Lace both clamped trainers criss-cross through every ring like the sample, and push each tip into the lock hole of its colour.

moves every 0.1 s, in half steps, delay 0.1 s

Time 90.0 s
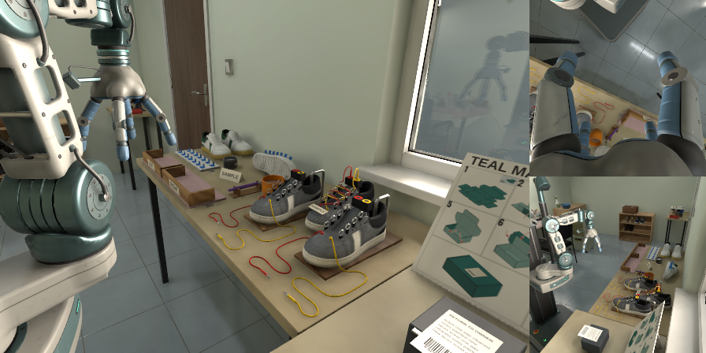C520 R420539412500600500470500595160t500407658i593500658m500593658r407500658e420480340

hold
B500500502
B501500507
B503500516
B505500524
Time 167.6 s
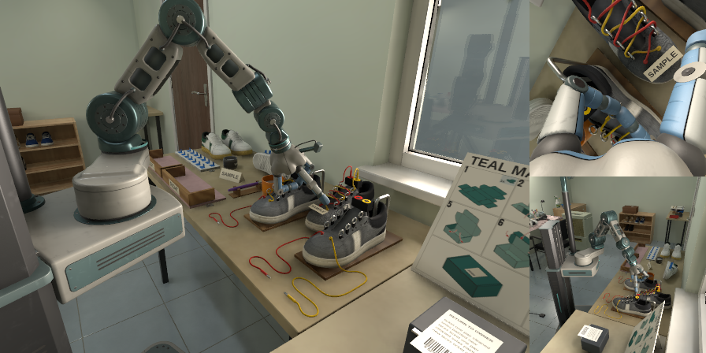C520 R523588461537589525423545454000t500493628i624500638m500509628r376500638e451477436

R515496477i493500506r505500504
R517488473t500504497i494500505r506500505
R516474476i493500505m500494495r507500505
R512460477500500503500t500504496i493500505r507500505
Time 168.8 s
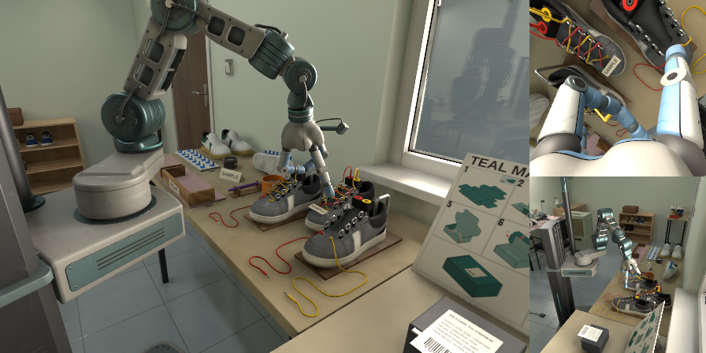C520 R522568432510598515412515456000t500493628i605500653m500508628r397500653e452471428

R458510379485522513500i499500500m500490490r501500500
R460510384485520510500i498500501m500489490r499500500
R468504396487514506500t500508492i497500502m500489489
R476496416490510503500i496500502m500488489r501500500
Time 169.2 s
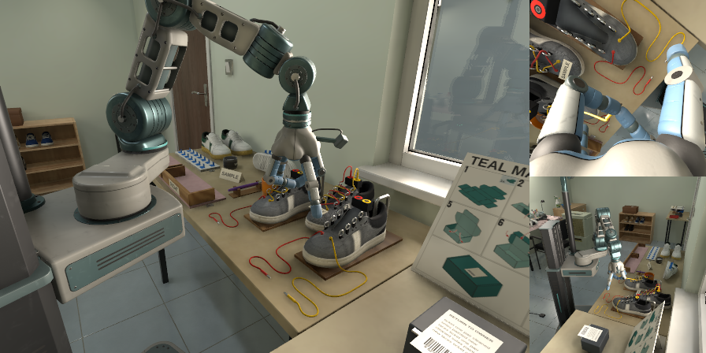C520 R513569407502600505405503469000t500493628i605500652m500508628r400500655e451470423

R483490433t500507493m500489490
R489488452m500490491r502500501e497504487
R493490467498500501500t500505495i496500502m500494494r503500501
R496494483t500504496i496500502m500494495
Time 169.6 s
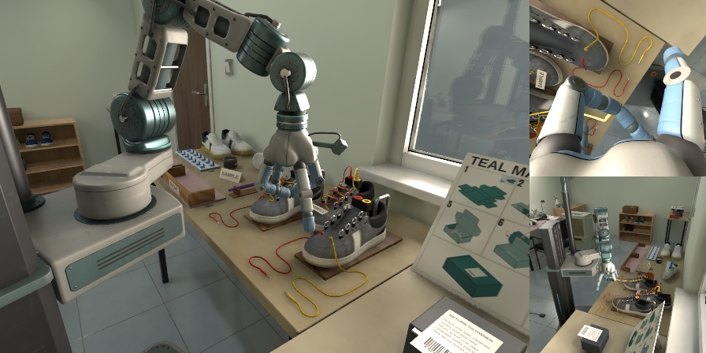C520 R509567393501600500404501473000t500493628i601500654m500508628r401500655e451469420

R499498493
hold
hold
hold
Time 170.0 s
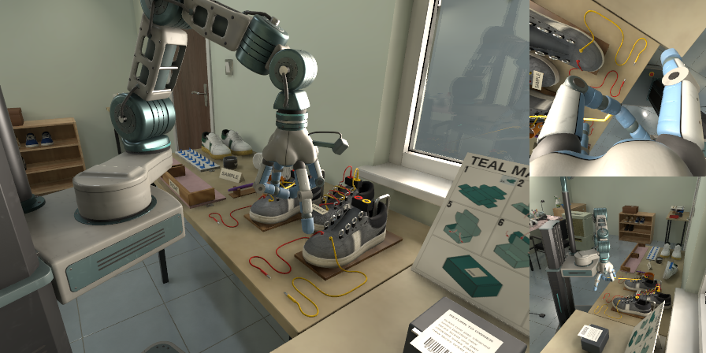C520 R509566390500600500404500473000t500493628i598500656m500508628r404500656e451470419

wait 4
Ri505500497r495500498
Ri511500494r488500494
Ri512500493r488500494
Ri511500493r489500493
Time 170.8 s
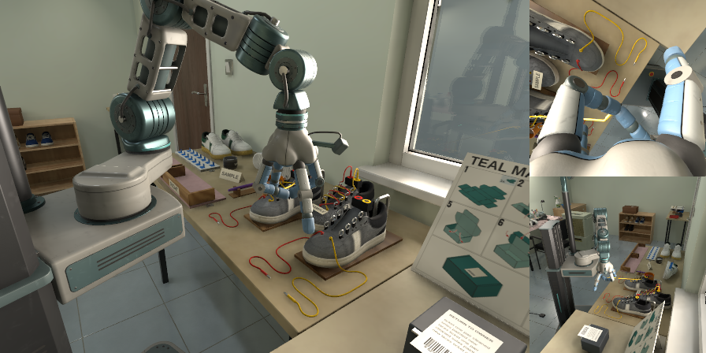C520 R509566390500600500404500473000t500493628i604500653m500508628r397500653e451470419

Ri511500492r489500493
Ri511500492r489500492
Ri511500492r489500492
Ri510500491r492500494
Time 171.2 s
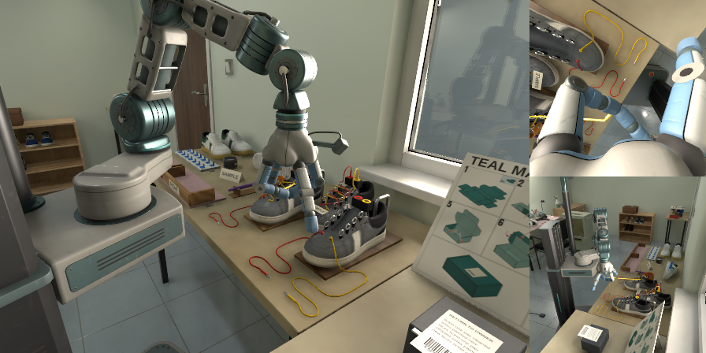C520 R509566390500600500404500473000t500493628i617500644m500508628r384500644e451470419

Rr494500494
hold
hold
R495512512500498500500
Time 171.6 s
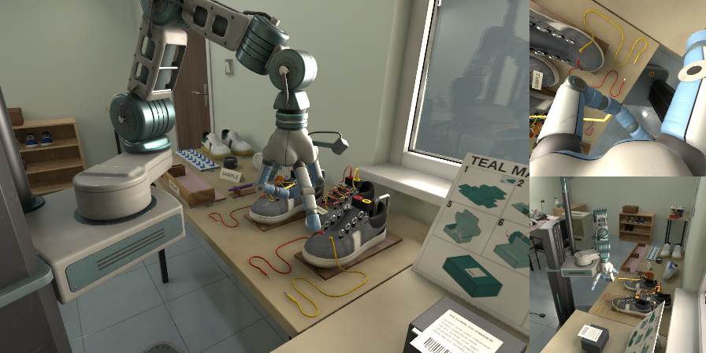C520 R509566390500600500404500473000t500493628i623500638m500508628r376500638e451470419

R486528527500494500500
R477546548500490500500
R470562564500486500500
R465572574500484500500
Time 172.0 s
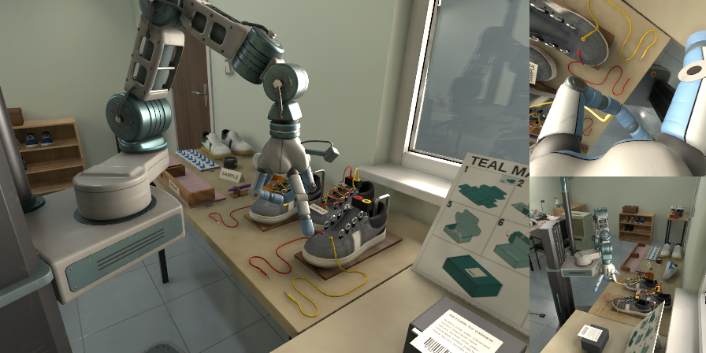C520 R505574397500600500405500468000t500493628i623500639m500508628r376500638e449470420

R462574576500484500500
R462572573500484500500
R467572570502486499500
R474570556502490499500e512524511
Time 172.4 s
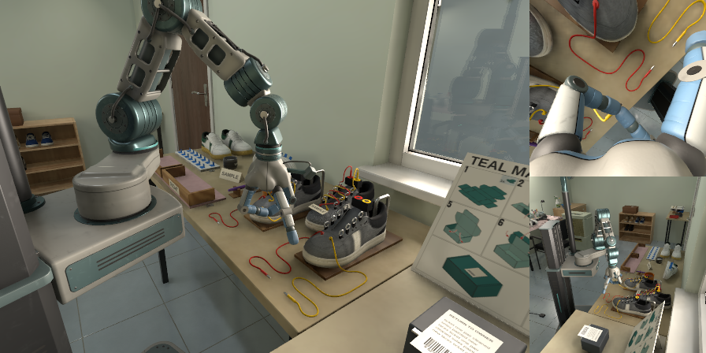C520 R498588411499600500409499458000t500493628i623500639m500508628r376500638e449472424

R479566541500494500500
R485562528
R490558522
R493548514
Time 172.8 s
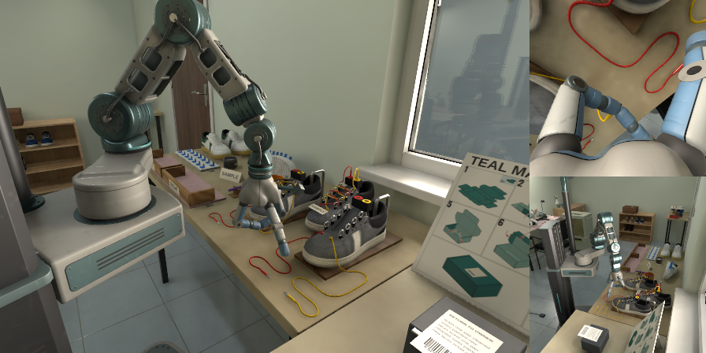C520 R493602421499600500412499453000t500493628i623500639m500508628r376500638e454478427

R495540507
R498532504
R501526502
R500518500
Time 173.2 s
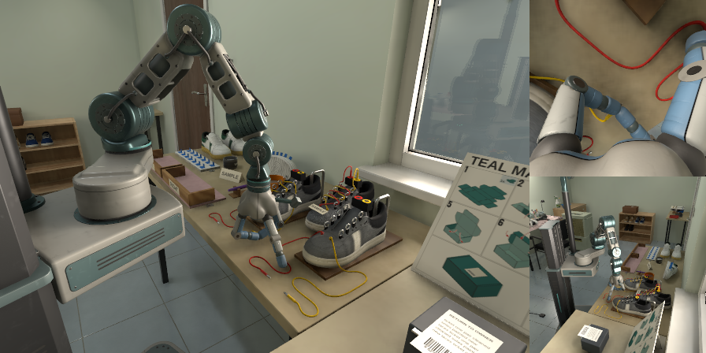C520 R492612423499600500412499453000t500493628i623500639m500508628r376500638e459483427

R499512498
Rr496500496
hold
Ri503500498r497500497
